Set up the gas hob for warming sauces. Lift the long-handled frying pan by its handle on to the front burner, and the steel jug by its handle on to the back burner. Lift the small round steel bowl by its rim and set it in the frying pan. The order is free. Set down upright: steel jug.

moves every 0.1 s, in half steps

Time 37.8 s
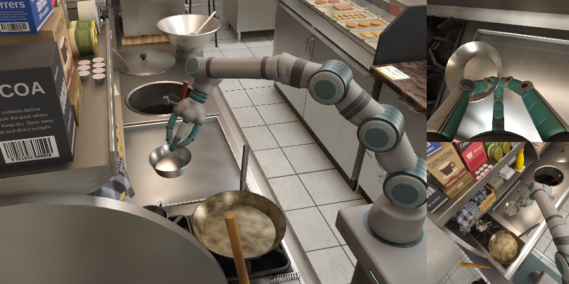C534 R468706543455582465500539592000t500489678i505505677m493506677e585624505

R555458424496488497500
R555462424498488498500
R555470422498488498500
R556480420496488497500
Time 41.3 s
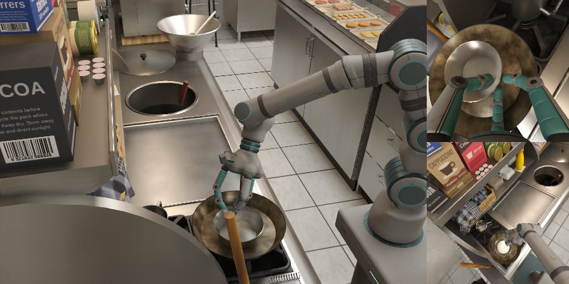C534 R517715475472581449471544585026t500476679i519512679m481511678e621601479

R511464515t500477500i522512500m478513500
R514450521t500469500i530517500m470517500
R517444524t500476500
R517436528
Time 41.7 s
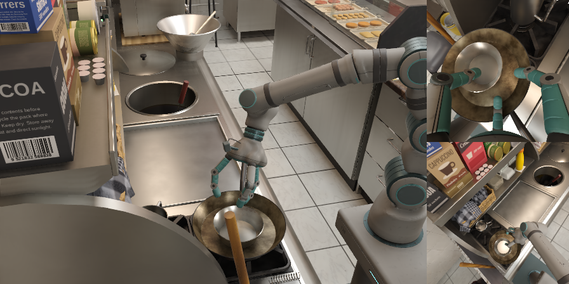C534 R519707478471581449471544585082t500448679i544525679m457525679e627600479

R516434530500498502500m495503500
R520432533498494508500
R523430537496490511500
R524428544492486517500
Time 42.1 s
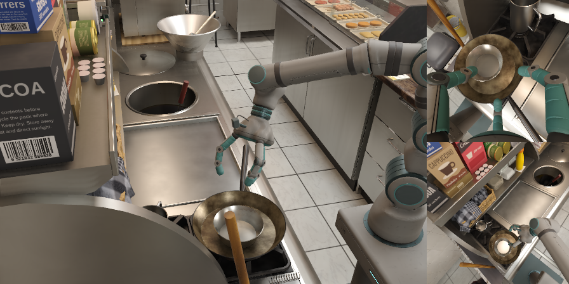C534 R524690486469578447466543583100t500440679i552530679m448530679e634598477

R524430544492484521500
R520438541492484519500
R517448534492486517500
R513462525493488513500
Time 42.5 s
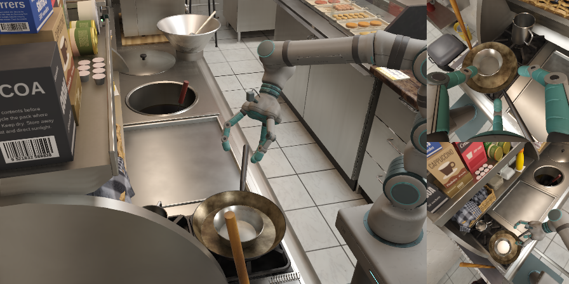C534 R528676494464570439450541576100t500440679i552530679m448530679e636598478

R508472518494490509500
R504486511497494505500
hold
hold
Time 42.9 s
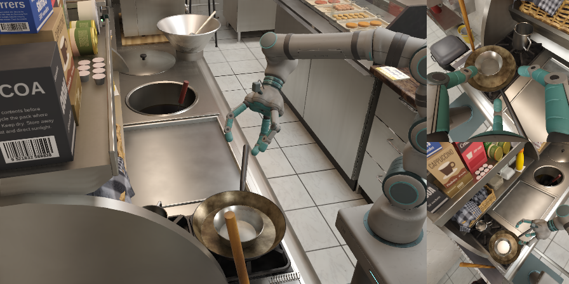C534 R530672497464567435445541573100t500440679i552530679m448530679e635598479

hold
hold
hold
hold
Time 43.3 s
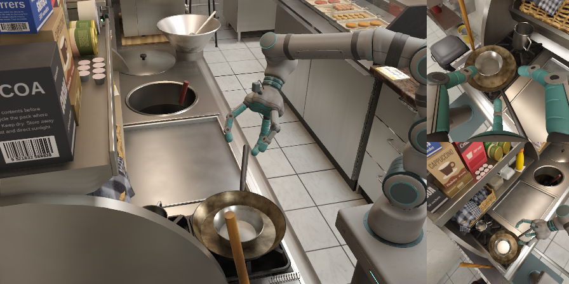C534 R530672497464567435445541573100t500440679i552530679m448530679e635598479

hold
hold
hold
hold
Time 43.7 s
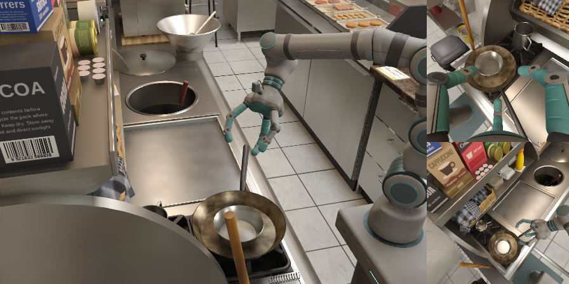C534 R529672497464567435445541573100t500440679i552530679m448530679e635598479

done
